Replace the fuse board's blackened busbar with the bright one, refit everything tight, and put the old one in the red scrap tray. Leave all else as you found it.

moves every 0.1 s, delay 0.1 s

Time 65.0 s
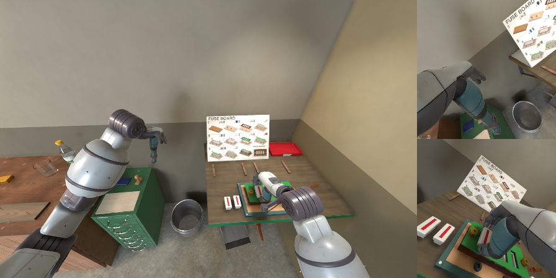C537 R558646347498598518493482598048t522524653i533593655m509593655e599655223 L435617383500600501493501400119t521513652i530370654m506370654e378627279

R500493504488500499500
R501496501495500499500
hold
hold
R495488500
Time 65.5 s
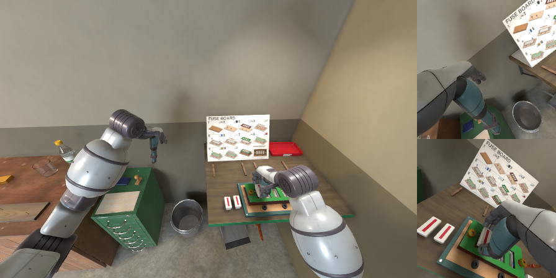C537 R559644348500600503492497600048t522524653i533593655m509593655e600653232 L435617383500600501493501400119t521513652i530370654m506370654e378627279

R487478499
R470478496499500500500
R455487493498501500500
R446495492498501500500
R444501491498500500500
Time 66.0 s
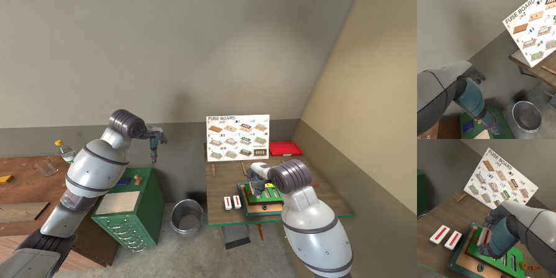C537 R545636345500600502493498600048t522524653i533593655m508593655e590655243 L435617383500600501493501400119t521513652i530370654m506370654e378627279

R445508491
R447514492499500500500
R451523492498500500500
R456530493
R467535494
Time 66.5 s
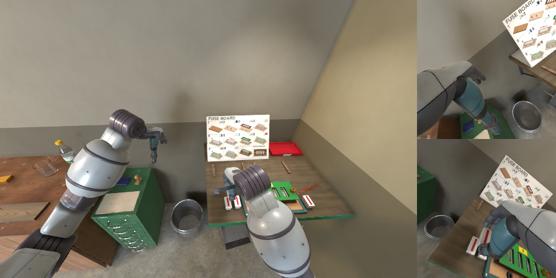C537 R517643341500600499493501600048t522524653i533593655m509593655e575660243 L435617383500600501493501400119t521513652i530370654m506370654e378627279

R480536496
R492530498
R498522499500500501500
R500512500
hold
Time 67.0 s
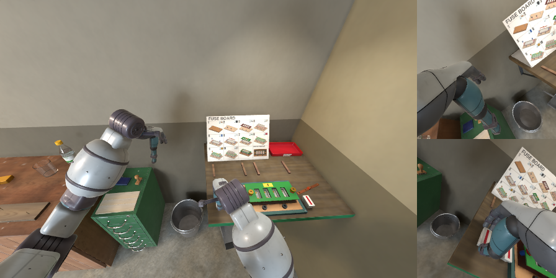C537 R509658340500600499493501600048t522524653i533592655m508592655e573661235 L435617383500600501493501400119t521513652i530370654m506370654e378627279

hold
R501503500
Rt502527494i499485497m500486496
Rt500509499i500495499m500495499
R501503500499500499500t500499500i500501500m500500501
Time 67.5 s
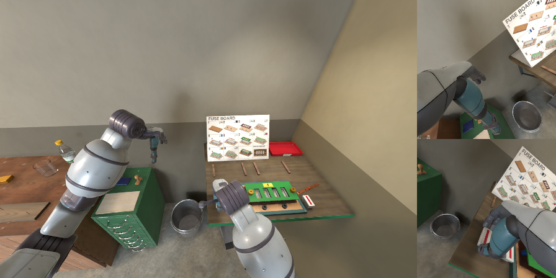C537 R510658340500600500493500600049t522523653i533592655m509592654e574661235 L435617383500600501493501400119t521513652i530370654m506370654e378628279

Rm500501500
Ri500501500m500501500
Rt500500499i500501500m500501500
Rt500498500i500503500m500503500
Rt500493500i500507500m500507500
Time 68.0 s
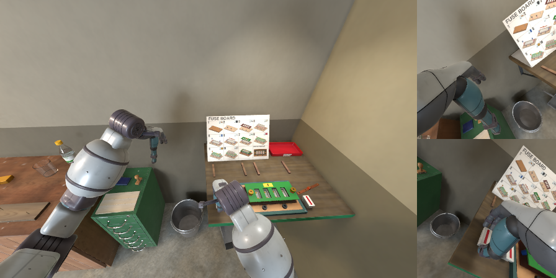C537 R510659340500600499494501600053t522521653i533595655m509594655e574661235 L435617383500600501493501400119t521513652i530370654m506370654e378627279

Ri500507500m500508500
Rt500497500i500503500m500503500
hold
R500499500t500501500i500498500m500498500
R500497501t500503500
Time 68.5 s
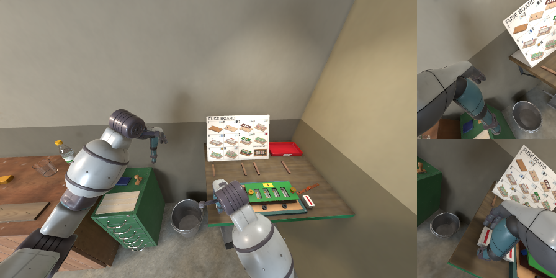C537 R510659340500600499493501600064t521515653i533600655m509600655e574661235 L435617383500600501493501400119t521513652i530370654m506370654e378627279

R500487501500501500500t500507500i500495500m500495500
R502477501500503500500t500509500i500493500m500492500e506495519
R512472502500509500500t500511500i500490500m500490500e514492525
R524473504500514500500t500510500i500489500m500489500e509494521
R532478506500517500500t500508500i500495500m500495500e501498512
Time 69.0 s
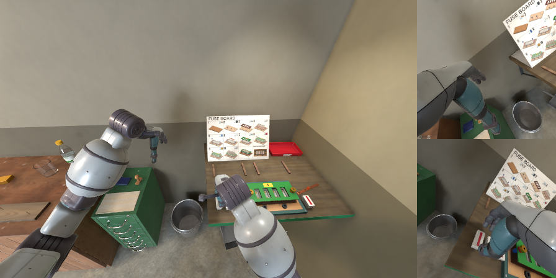C537 R515648341500600499505501600041t522527653i533589655m509589655e576659243 L435617383500600501493501400119t521513652i530370654m506370654e378627279

R536483507500518500500t500502500i500495500m500495500e500498507
R538488507500518499500t500502500i500496500m500497500
R540492507500517499500i500498500
R540495507500517499500t501511498i500494499m500494498
R539495508501518499500t500501500i500499500m500499500e495502500
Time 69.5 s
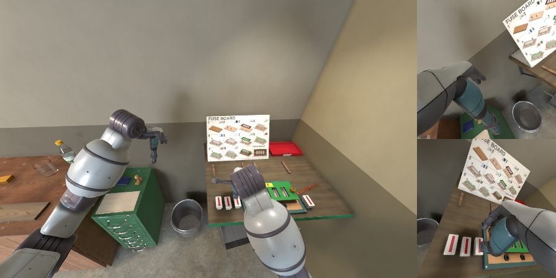C537 R534642344499600499536501593030t522533653i533583655m509583654e577658245 L435617383500600501493501400119t521513652i530370654m506370654e378628279

R537497507501518499500t500505499i500496499m500497499e492502500
R533500506500517499500t499496501i500502500m500502501
R523507504500514498500
R513514503500510498500
R505520501500505499500
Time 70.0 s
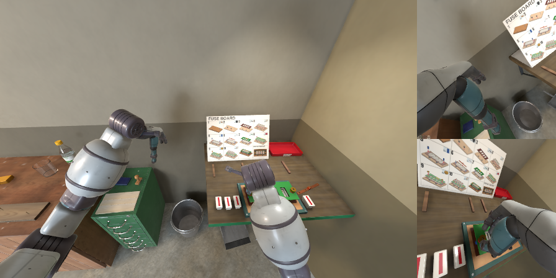C537 R548644347500600500559501581029t521533653i533583654m509583655e575659244 L435617383500600501493501400119t521513652i530370654m506370654e378627279

R501518500
R500512499
hold
hold
hold
R499503500t500502500m500498500
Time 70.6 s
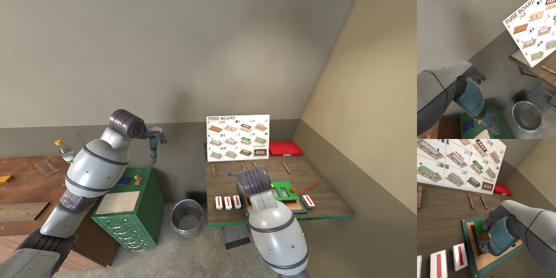C537 R549649347500600500560500580030t521533653i533583654m509583655e575660240 L435617383500600501493501400119t521513652i530370654m506370654e378627279

R498506500t500504500i500496500m500497500
Rt500505500m500495500
Rt500505500m500495500
R500500500t500504500i500496500m500495500
Rt500504500m500498500
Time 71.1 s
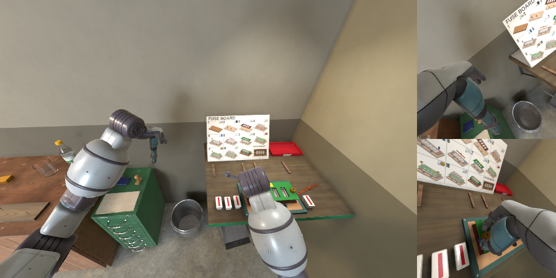C537 R548650347500600500560500580020t522538653i533579654m509578655e574660239 L435617383500600501493501400119t521513652i530370654m506370654e378627279

Rt500501500i500496500m500500499
Rt500499500i500496500
Rt500505499i500499500m500496499
Rt501515496i499495498m500491497
Rt501517495i499494498m500491497
R500500499500496500500t502519494i499493497m500490496
R501500499500478500500t502519494i499492498
